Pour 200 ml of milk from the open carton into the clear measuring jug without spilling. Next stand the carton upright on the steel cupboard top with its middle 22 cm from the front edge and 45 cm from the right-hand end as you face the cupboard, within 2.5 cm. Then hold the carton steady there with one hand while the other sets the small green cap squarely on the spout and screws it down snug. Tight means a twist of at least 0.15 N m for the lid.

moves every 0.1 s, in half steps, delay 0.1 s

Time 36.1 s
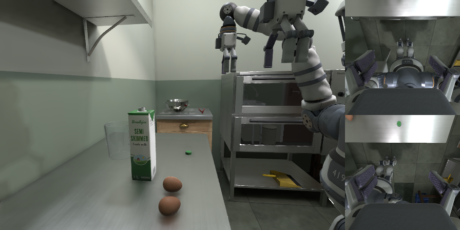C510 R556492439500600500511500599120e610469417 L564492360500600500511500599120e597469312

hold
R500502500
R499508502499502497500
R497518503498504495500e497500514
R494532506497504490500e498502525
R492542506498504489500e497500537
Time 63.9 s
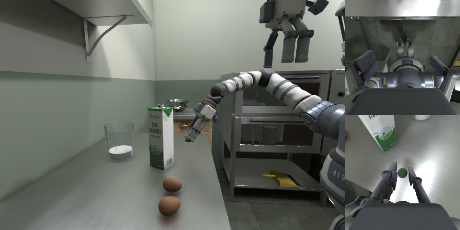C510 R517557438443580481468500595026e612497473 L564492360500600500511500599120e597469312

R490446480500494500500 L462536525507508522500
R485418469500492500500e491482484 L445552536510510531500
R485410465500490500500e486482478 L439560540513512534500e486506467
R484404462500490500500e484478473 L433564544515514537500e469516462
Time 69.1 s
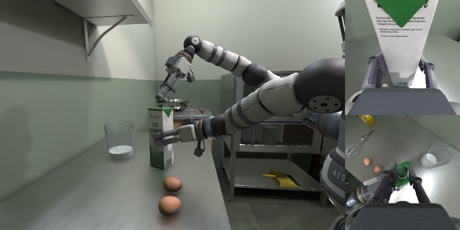C510 R490512412449580468447500585026e580495432 L492550410420529552554500584066e564504325

R499508502
R499508502
R500506500
R500506500
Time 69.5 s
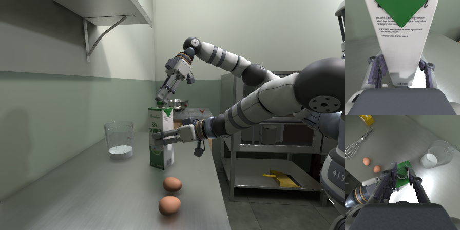C510 R490514412449580468447500585026e581495434 L492550410420529552554500584066e564504325

R500504500
R500504500
R500502500
hold
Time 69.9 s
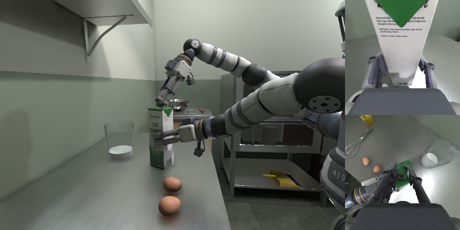C510 R490515412449580468447500585026e581495435 L492550410420529552554500584066e564504325

hold
R500500500502520501500
R501500498502542501500
R501500498500560500500
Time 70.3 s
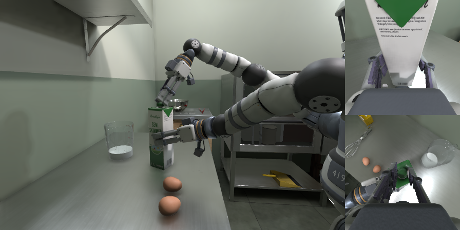C510 R490515412448580470451500587026e582494436 L492550410419529552554500584066e564504325

R499500497500568500500
R499500497500574500500
R499500497502576501500
R499500497502576501500
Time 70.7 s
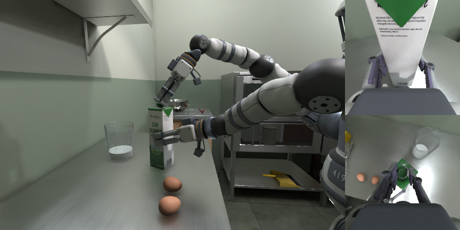C510 R490515411440580495493501600026e587486431 L492550410419529552554500584066e564504325

R499500497500574500500
R498500499500566500500
R498500499502554501512
R498500499501534503500
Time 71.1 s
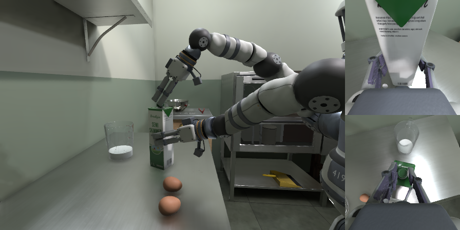C510 R490515411445580524541501591026e584488414 L492550410419529552554500584066e564504325

hold
hold
hold
hold
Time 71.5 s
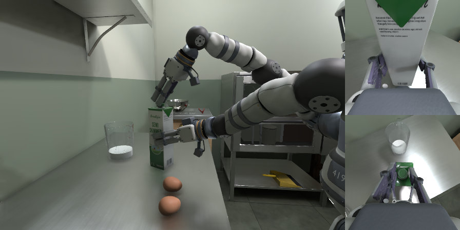C510 R490515411449580532554501584038e580494408 L492550410419529552554500584066e564504325

R498502499500496500500
R497500501502482501500
R499500502504466506500
R501500504504450508500e552436582
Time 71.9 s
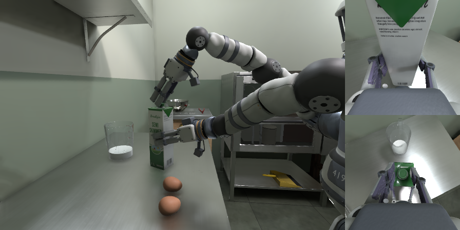C510 R490515411447579531551500586038e581492410 L492550410420529552554500584066e564504325

R503502503502428511500
R504502501501406515500
R504502499497390520500e534516663
R504500501495386521500
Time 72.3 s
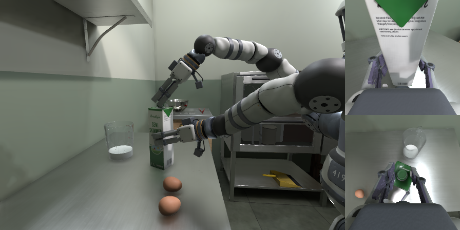C510 R490516411433574506508500600038e592482429 L492550410420529552554500584066e564504325

R499500508491388520500
R499500510489398519500 L498502499
R497500509488420515500
R498500506490442509500
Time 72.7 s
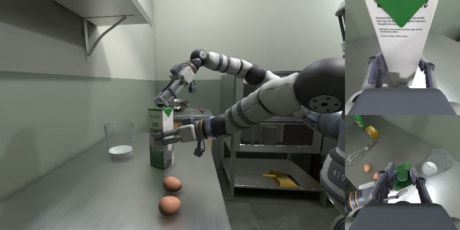C510 R490515412440565454439500579038e589496452 L492550410420529552554500584066e564504325

R497500501494456506485
R497502501494470504500
R498504499
R498504499498496499500
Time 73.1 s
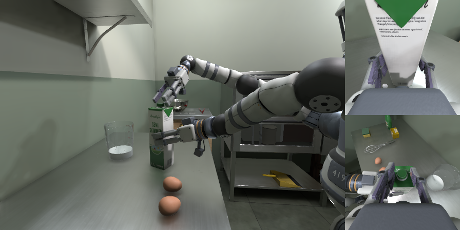C510 R490515413455559433417500556038e579505444 L492550410420529552554500584066e564504325

R500502500 L499502502
hold
R498502499500500500495
Re493510495
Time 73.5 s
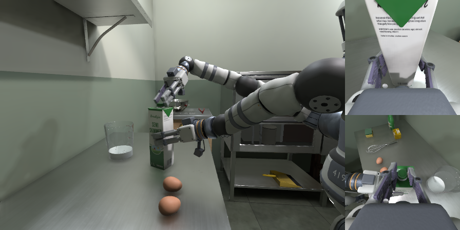C510 R490515413456559432416500554026e578506443 L492550410419529552554500584066e564504325

hold
R497502501500506500500e507512528 L497502501
R499502502500518500500e527506567
R500502500500530500500
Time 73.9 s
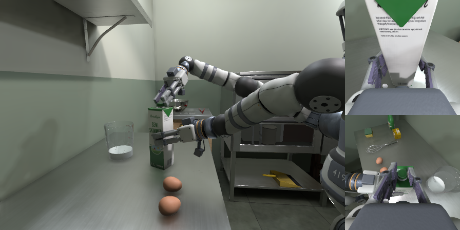C510 R490515413455559432416500555026e577508443 L492550410419529552554500584066e564504325

R503502499500540500500
R503502499500548500500
R503502497500556500500e548466538
R503502497500562500500
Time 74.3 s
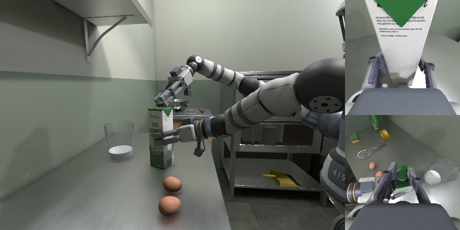C510 R490515413440559446433500575026e587505458 L492550410420529552554500584066e564504325

R502502494500568500500
R502504494498570499500e525426460
R499504496499574497500
R499504496499576497500e498438415
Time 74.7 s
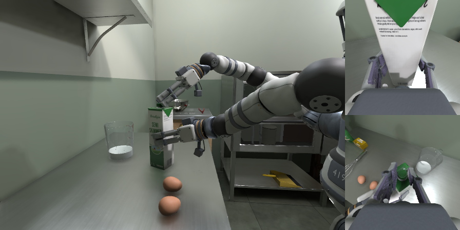C510 R491515412422558478472499596026e594494456 L492550410419529552554500584066e564504325

R498502495500576500500
R498502495500576500500
R497502497498574499500
R497502497498570499500e460510386
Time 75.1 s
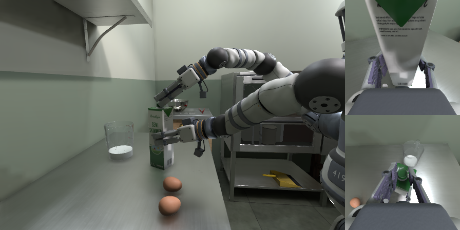C510 R491516411421558518522499597026e592483437 L492550410419529552554500584066e564504325

R497502497500564500500
R497500497500560500500
R497500497499554502500
R497500497501546503512
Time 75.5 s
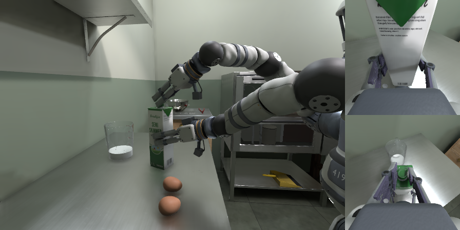C510 R490516410437559551563500578026e584488415 L492550410419529552554500584066e564504325

R499500497501530503500
R501500498499514502500
hold
R498504499500500500500
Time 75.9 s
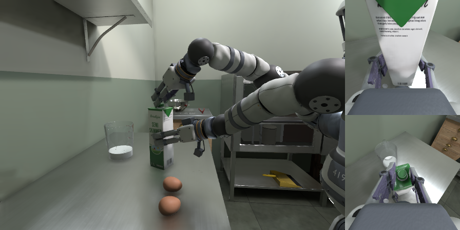C510 R490515410450559564579500562039e578499400 L492550410420529552554500584066e564504325

R496504501501490498500
R497502501501474498500e522444571
R501498504498460499500
R502500505497442497500
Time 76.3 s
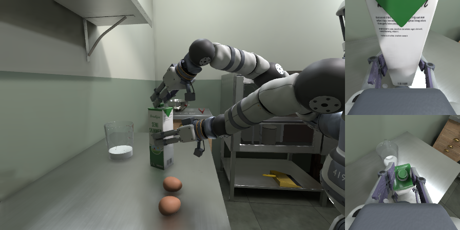C510 R490516410446559561575499567038e580495405 L492550410420529552554500584066e564504325

R502500505496424494500
R502502505494406492500e549476662
R502502505495394490500
R500500506497390490500
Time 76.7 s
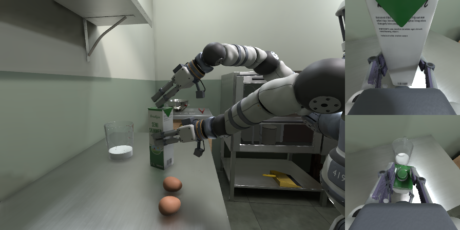C510 R491516411427561529536499593038e589484431 L492550410420529552554500584066e564504325

R497500508498390493500e497578618
R495498509500394494500
R492500510500400494500 L498502499
R494498504499416496500
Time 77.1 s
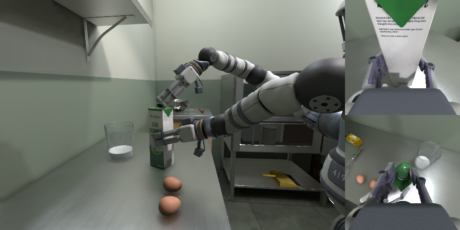C510 R491516412430566475465499594038e590496454 L492550410420529552554500584066e564504325

R496502501501440498500
R496502499501458498500
R496502501501468498484
R496502499500478500500
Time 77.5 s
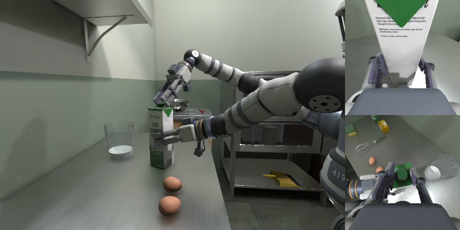C510 R490515413449568447427500569038e581504447 L492550410420529552554500584066e564504325

hold
hold
R500502500501500498500
R500502500501500498493
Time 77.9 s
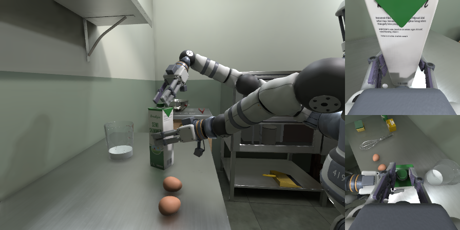C510 R490515412455568442421500561026e577505438 L492550410420529552554500584066e564504325

hold
R500502500500500500500
hold
R497500501501510498500
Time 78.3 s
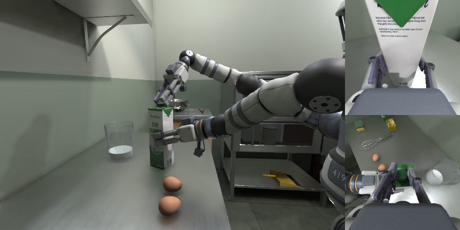C510 R490515412455568442421500561026e577505438 L492550410420529552554500584066e564504325

R498500499501524498500
R500502500500536500500
R504502499499548502500e546482574
R503502499500558500500
